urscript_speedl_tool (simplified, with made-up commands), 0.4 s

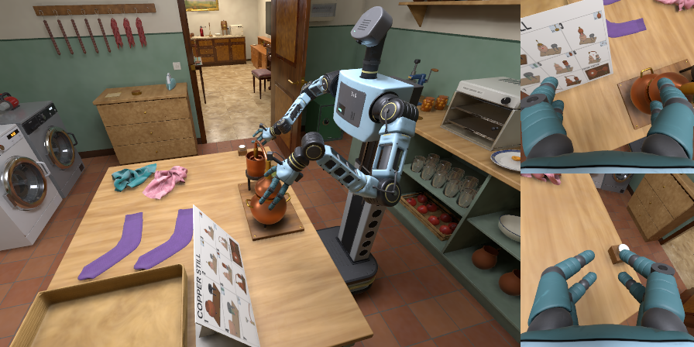R -42 699 1386, -75 56 35, 14 -38 92, 32, tips 18 -24 131, 19 24 131, -19 24 131, -19 -24 131. L 18 524 662, -60 80 8, 12 -1 99, 112, tips 19 74 127, 19 -73 127, -19 -73 127, -19 73 127. Base. Camera 867, -1 57 82, 100 2 0

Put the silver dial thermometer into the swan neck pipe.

right: speedl(in_tool([0.005, 0.103, 0.187, 0.14, -0.42, 0.56]), a=5)
right: rq_move(181)
right: set_thumb([0.000, 0.000, 0.000])
right: set_index([0.000, 0.000, 0.000])
right: set_middle([0.000, 0.000, 0.000])
right: set_ring([0.000, 0.000, 0.000])
left: speedl(in_tool([0.000, 0.000, 0.000, 0.00, 0.00, 0.00]), a=5)
left: rq_move(1)
left: set_thumb([0.000, 0.000, 0.000])
left: set_index([0.000, 0.000, 0.000])
left: set_middle([0.000, 0.000, 0.000])
left: set_ring([0.000, 0.000, 0.000])
set_base([0.000, 0.000, 0.000])
